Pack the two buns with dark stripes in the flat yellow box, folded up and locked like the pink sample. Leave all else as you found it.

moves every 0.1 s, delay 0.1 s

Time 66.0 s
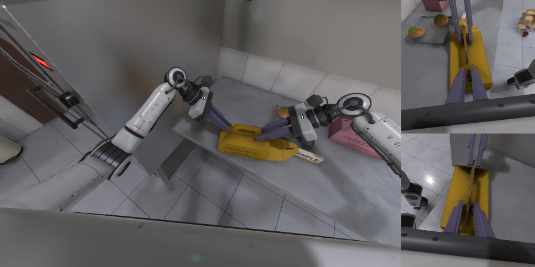C553 R558610329431571516523500597024e624571247 L528606336570569484478500403014e439586291

R549497489500508501500
R548499487500513502488
R536502478501515502500e522460453
R524506470501516501500e521438453
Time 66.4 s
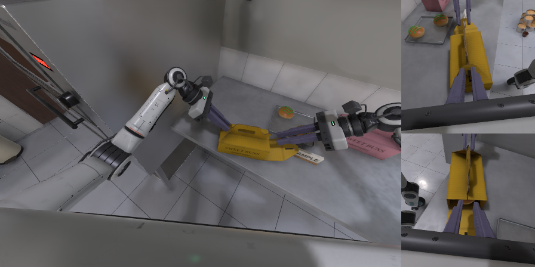C553 R578609323433569527537500593024e631563233 L528606336570569484478500403014e439585291

R516508466500515501500
R512510466500515501500e504413484
R514515470500516501500e497434491
R518521476501519502500e496470487
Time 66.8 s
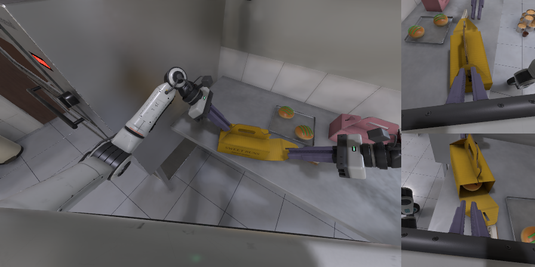C553 R585613309440568542557500582012e638530219 L528606336570569484478500403014e439585291

R516527484502519502500
R512531495503518502500
R507527506502517502500
R506517517501516502500
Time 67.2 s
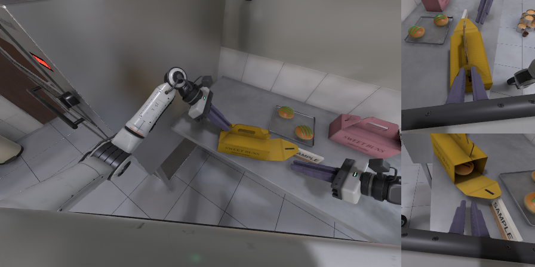C553 R591625304452564560578499563012e637526213 L528606336570569484478500403014e439586291

R505508522501513501500
R504502523501508500500
R503498521
R502493514499500500500
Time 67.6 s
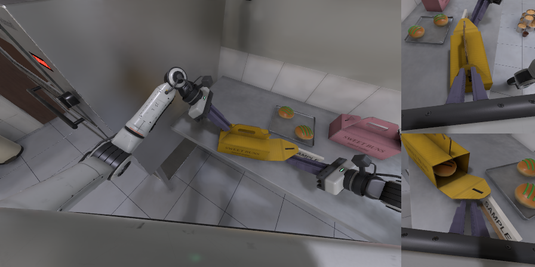C553 R593628312461563568587500550012e637534215 L528606336570570484478500403014e439586291

R500488507498497500500
R499486503498495499500
R498485504498494499505
R495480507499490499500
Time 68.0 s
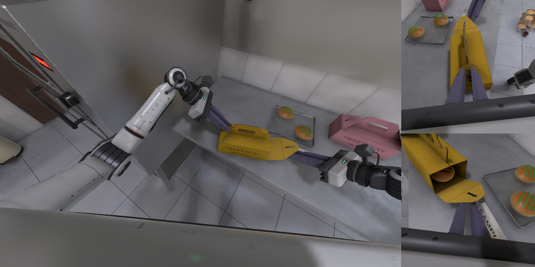C553 R593623317459564565584500554012e638532217 L528606336570570484478500403014e439586291

R492477508498485499512
R490478508498482498500
R489480507498481498500
R487482507499481499500
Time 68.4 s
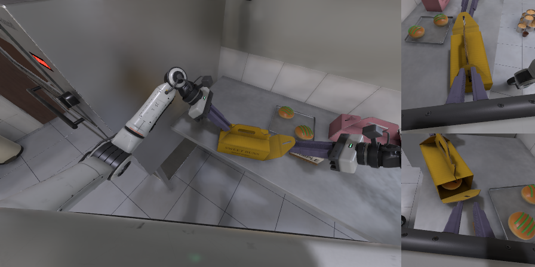C553 R589613320447567552570500572024e638532219 L528606336570570484478500403014e439586291

R484484508499481499500e495553511
R480487508499481499500e491550522
R477488508500481499500 L500500500
R476490506500481499500
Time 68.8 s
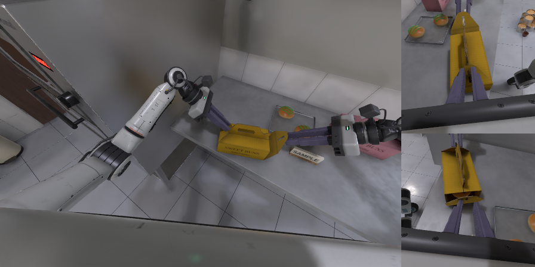C553 R582607323435568534547500589024e635553224 L528606336570570484478500403014e439586291

R476492505499482499500
R477495505499486499500
R479497505500492499500
R487498503501496500500
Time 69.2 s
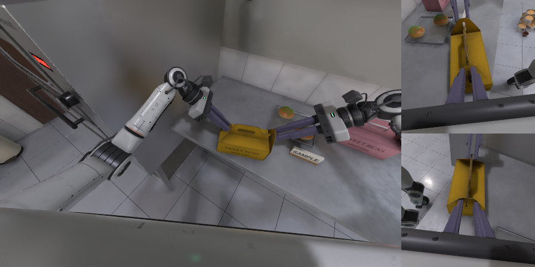C553 R572603326430570517524500597024e630565239 L528606336570570484478500403014e439585291

hold
hold
hold
R495501500
R489503500500501500500
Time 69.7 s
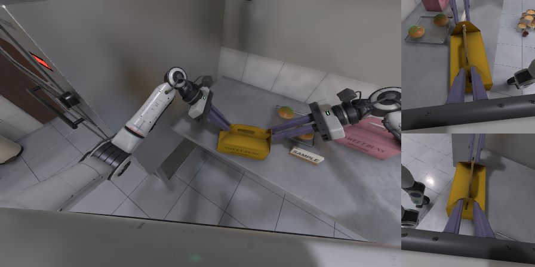C553 R570603327430569516522500597024e628566242 L528606336570570484478500403014e439585291

R487505501
R489506502
R492506502 L501501500
R494505501 L502501500
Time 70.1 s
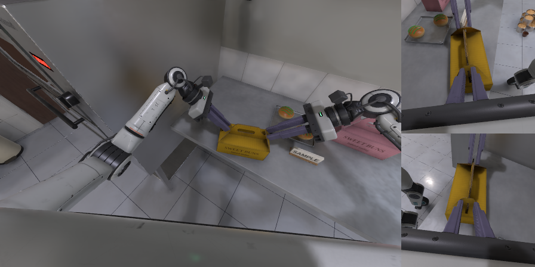C553 R566605327430569517523499597024e627567243 L528606336570570484478500403014e439585291

R495505501 L503502500
R496504501 L503503499
R497503500
hold
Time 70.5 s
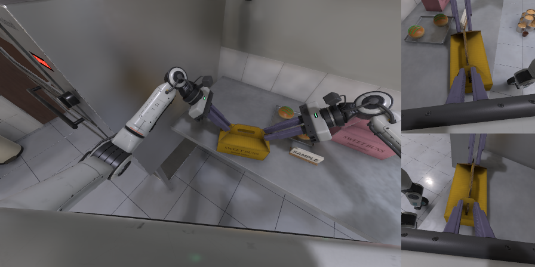C553 R564606328430570517523499597024e627568243 L529606336570570484478500403014e439585291

hold
R506494498499500500540 L493494501500499500540
R516485495499501500540 L482485502500497500540
R526477491500505498540 L470478500500491501540
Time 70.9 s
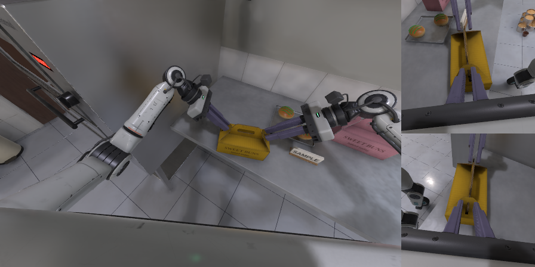C553 R565604327430570517524500597024e627567243 L526604336570570485479500402016e438585291

R530474485499507497540 L463477497500486503540e473507490
R533472484499508496540 L461477496500484503540
R531475486499508496540 L464479497500485503540
R519485492499505498540 L478488498500491502540
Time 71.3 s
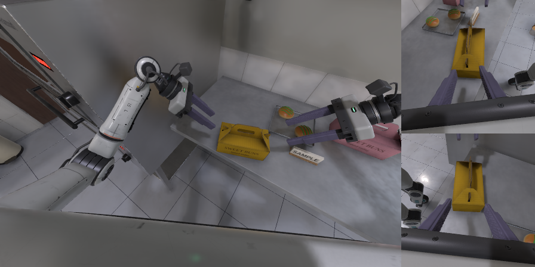C553 R579593321436574524534499594090e634556233 L510594336569572500500500400054e427587288

R506496498499501500528 L493496499499498500540
L500501500499500500540
L501501501500500500534
hold
